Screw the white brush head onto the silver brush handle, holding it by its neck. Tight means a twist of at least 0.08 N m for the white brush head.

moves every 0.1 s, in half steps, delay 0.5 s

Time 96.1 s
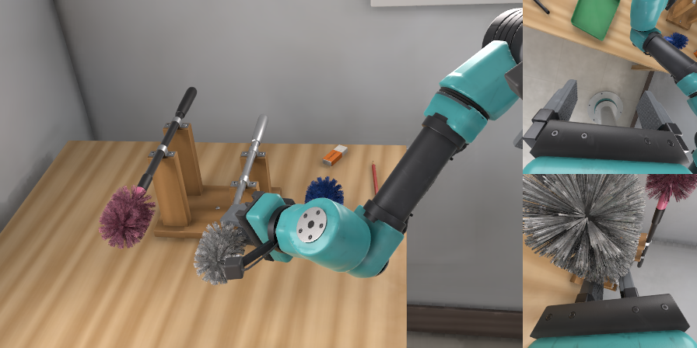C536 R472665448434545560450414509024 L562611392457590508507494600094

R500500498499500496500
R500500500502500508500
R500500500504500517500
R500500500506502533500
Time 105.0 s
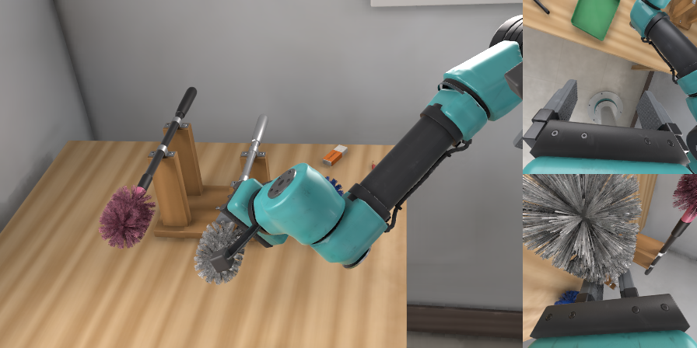C536 R472665448447562557431429513024 L562611392457590508506494600094

R500500502508502539500
R500502502509502551500
R500502502511500561500
R500502502512500563500
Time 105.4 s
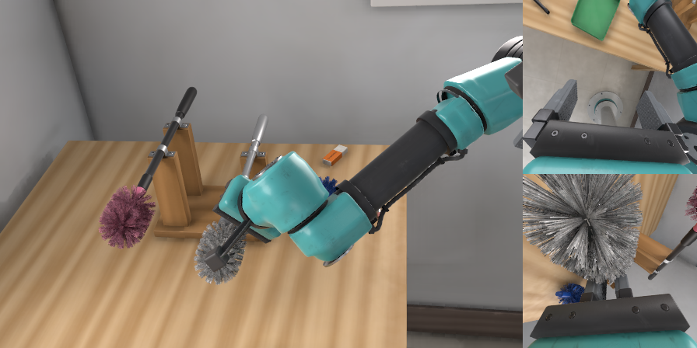C536 R472665448454569556423438514015 L563611392457590508507494600094

R500502500509500551500
R500502500505500538500
R500500500501498522500
hold
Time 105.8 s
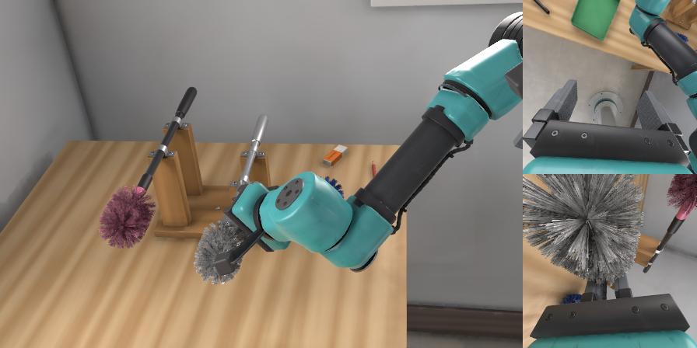C536 R472666448438550560444418510015 L562611392457590508507494600094

hold
hold
hold
R500498500500502500500
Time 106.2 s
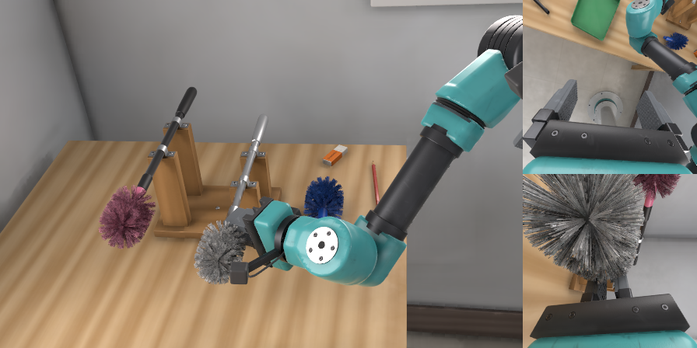C536 R472666447423516562482402503015 L562611392457590508507494600094

hold
hold
R500498502500500500510
R500498502500500498500
R500500500496500484500
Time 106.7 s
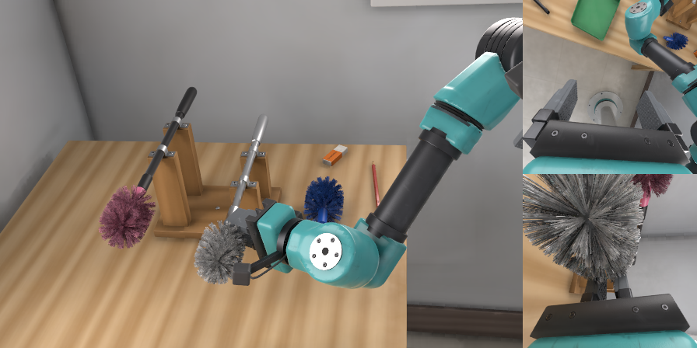C536 R472666447423516562483402503015 L562611392457590508507494600094

R500498500494500468500
R500496502492500452500
R500498502489500441500
R498496499489500439500
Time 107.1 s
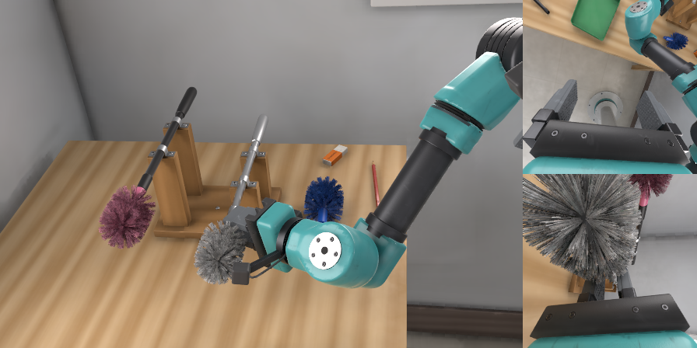C536 R472666448423516562482402503025 L562611392457590508507494600094

R498496499487500441500
R499500496491500455500
R499500496494500468476
R500502498498500482500
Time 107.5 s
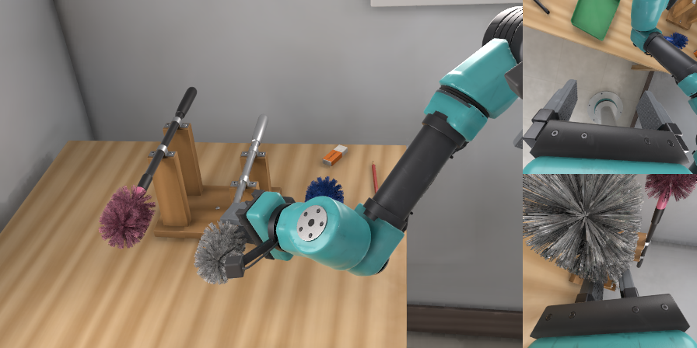C536 R472665448433544560451413509025 L562611392457590508507494600094

R500500500499500496500
R500500500502502510500
R500500502505502519500
R500500502506500533500
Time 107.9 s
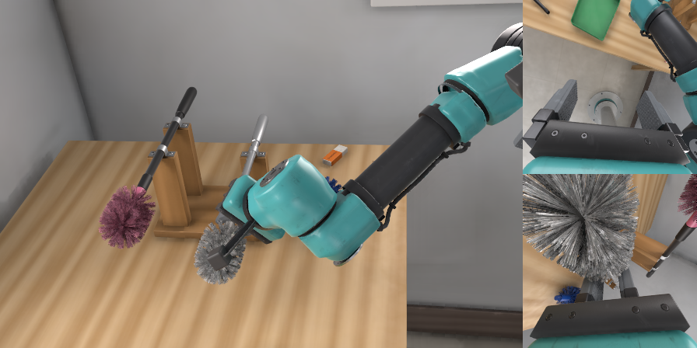C536 R471665448453568556424436514024 L562611392457590508506494600094

R500500502508500548500
R500502502510500557500
R500502502512500563500
R500502502510500557500
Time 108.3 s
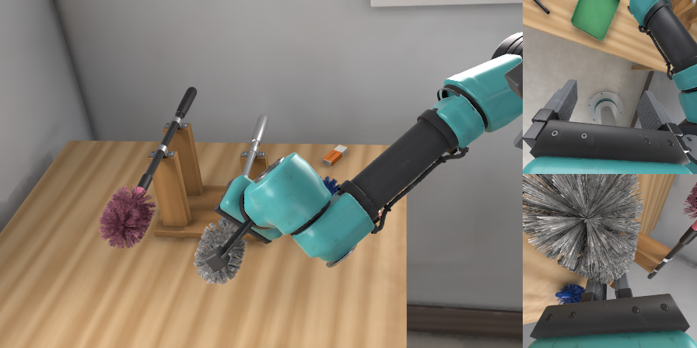C536 R472665448450565557427433513015 L563611392457590508507494600094

R500500502507500546510
R500500500505500530500
hold
R500500500498500492500
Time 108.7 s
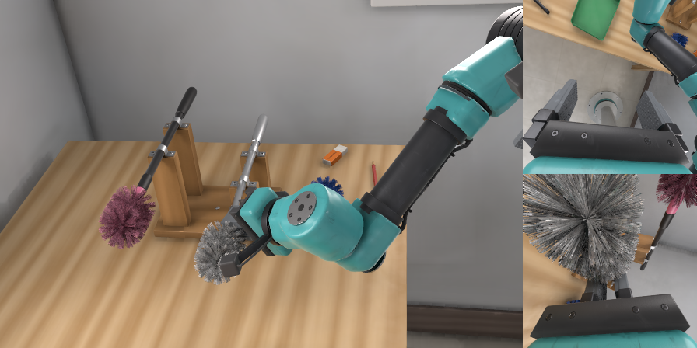C536 R472666448429535561460408507015 L562611392457590508507494600094

R500498502494500475500
R500496502492500459500
R499496502490502443500
R498496500488500437500
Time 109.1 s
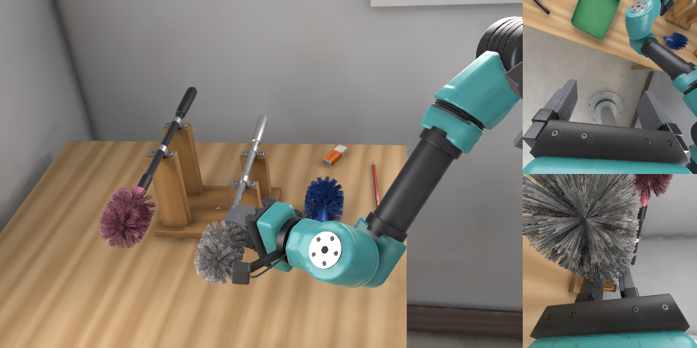C536 R472666447423515562483402503025 L562611392457590508507494600094

R500496498489500439500
R500498498491500449500
R499502494493500463500
R500500498495500479475
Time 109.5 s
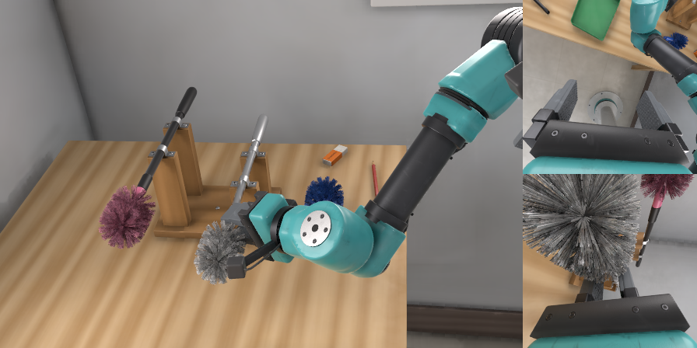C536 R472665448432540561455411508025 L562611392457590508507494600094

hold
R500500500501500504500
R498500500503500514500
R498500500507502527500
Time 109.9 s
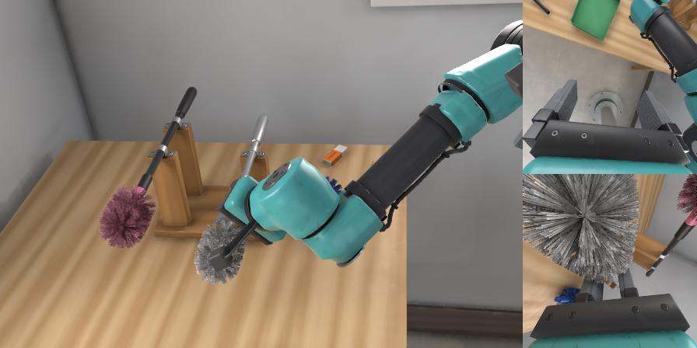C536 R471665448452567557425435514025 L563611392457590508507494600094

R499502502509502543500
R499502502510500555500
R499502502512500563500
R499502502512500563500
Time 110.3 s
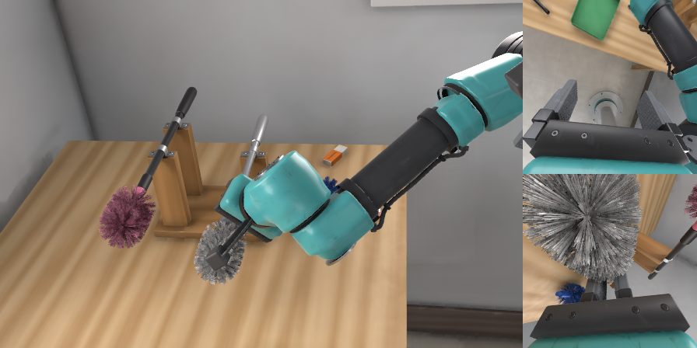C536 R472665448453568556424436514015 L563611392457590508507494600094

R498502500509498551500
R498500500505498536510
hold
R498502500500500500500
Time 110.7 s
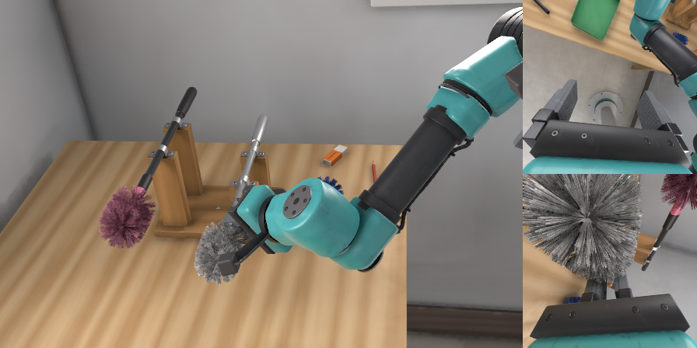C536 R472666448431539561456411508015 L562611392457590508507494600094

R500498500498500482500
R500498502494500467500
R500496502491500449500
R500498500489500439500
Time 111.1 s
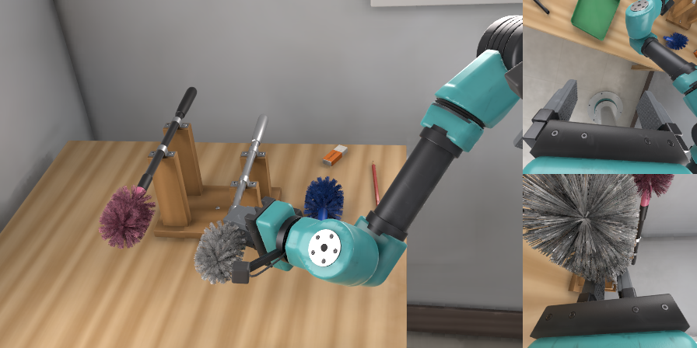C536 R472666448423516562482402503025 L562611392457590508507494600094

R500494498487500439500
R498498499488500443500
R499500496491500457500
R501500496495500470500
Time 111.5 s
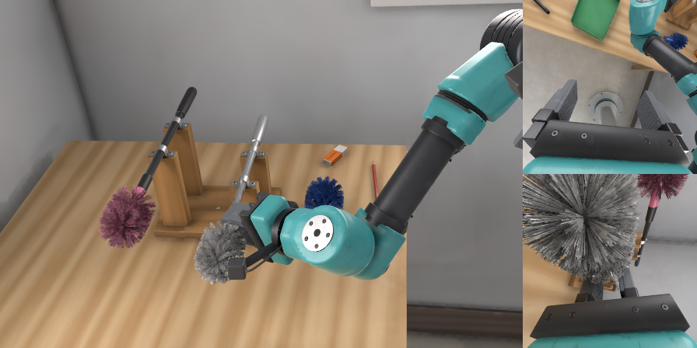C536 R472666448430536561459409507025 L562611392457590508507494600094

R500500498498500484500
hold
hold
hold
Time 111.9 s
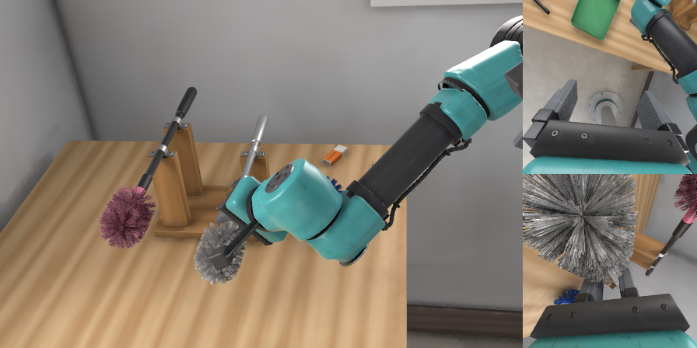C536 R471665448448564557429431513025 L562611392457590508506494600094

R500500502500500502475
R500500502501500504500
R500500502502500510500
R500500500505500519500
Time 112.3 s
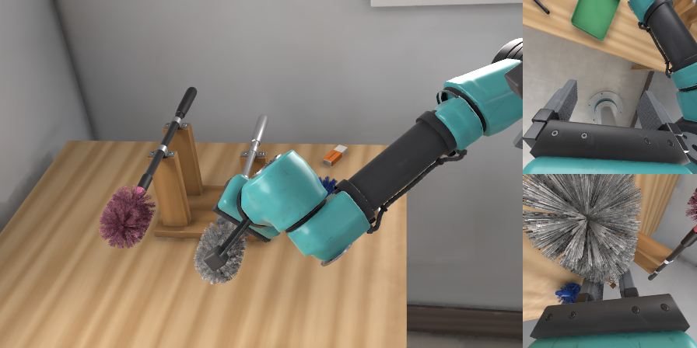C536 R472665448455570556422439514025 L563611392457590508507494600094

R500500502507502537500
R500502502509502553500
R500502502511500561500
R500502502512500563500
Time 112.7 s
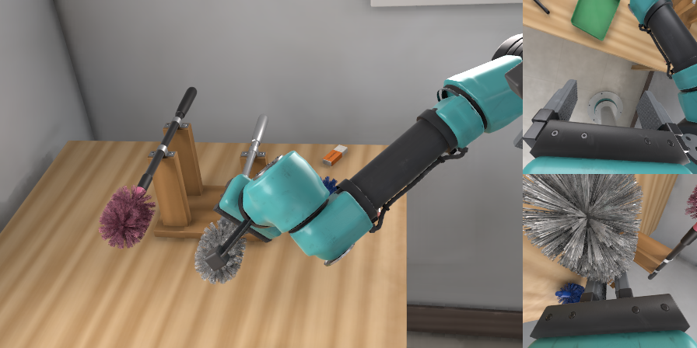C536 R472665448454568556424437514015 L562611392457590508507494600094

R500502500509500553500
R500502500506498540510
R500500500503500522500
hold
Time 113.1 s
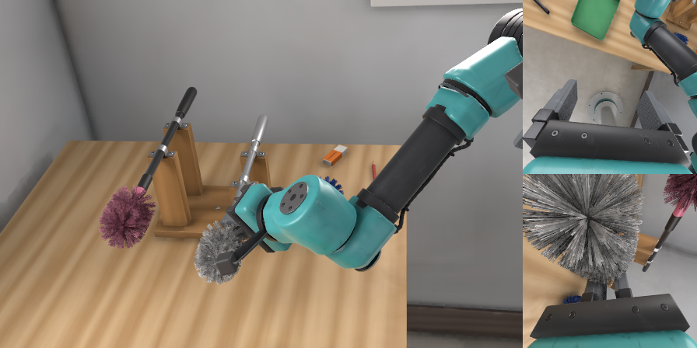C536 R472665448435547560448415509015 L562611392457590508507494600094

R500500500497500486500
R500498502495500470500
R500496502492500452500
R499498502489500439500
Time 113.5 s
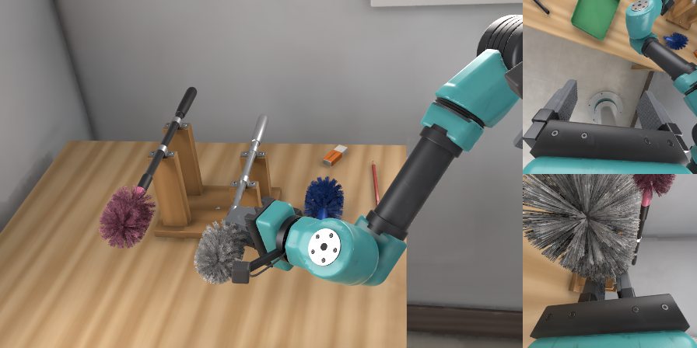C536 R472666448423516562482402503025 L562611392457590508507494600094

R498494500489500439500
R498496499489500441500
R499500496490500453500
R501500496494500467475
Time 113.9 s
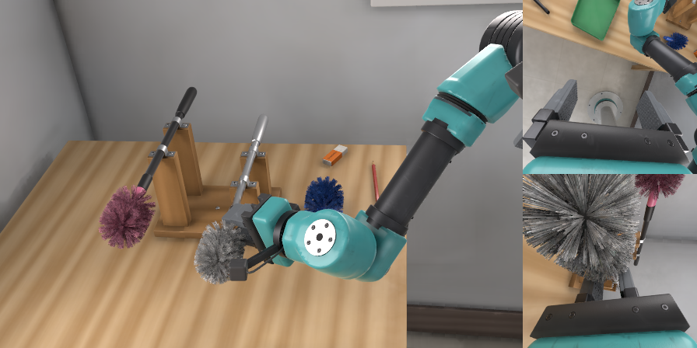C536 R472666448427529562467406506025 L562611392457590508507494600094

R500500500498500482500
hold
R500500500501500506500
R500500500502500516500
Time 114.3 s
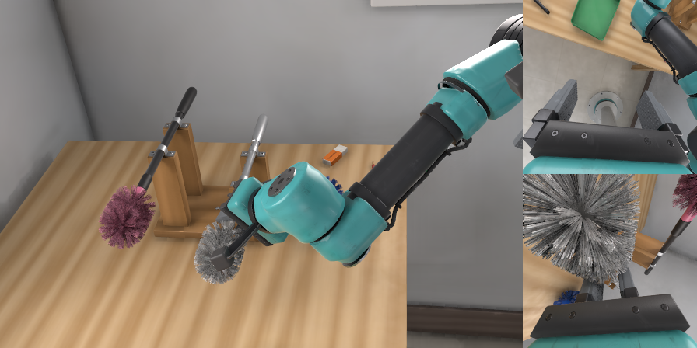C536 R472665448449565557428432513025 L563611392457590508506494600094

R500502500506502532500
R500502502510502547500
R500502502510500557500
R500502502512500563500
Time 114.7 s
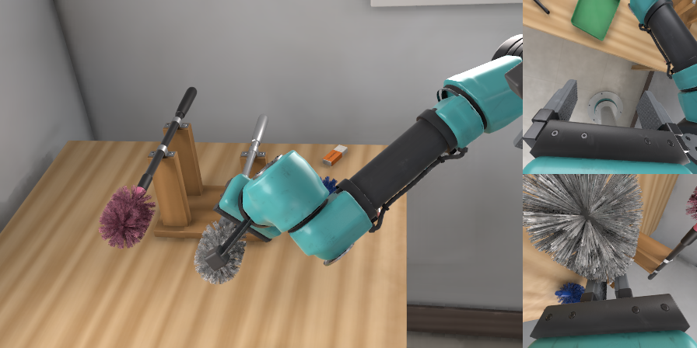C536 R472665448454569556423438514015 L562611392457590508507494600094

R500502500511500559500
R500502500508500548500
R500502500503500530510
hold
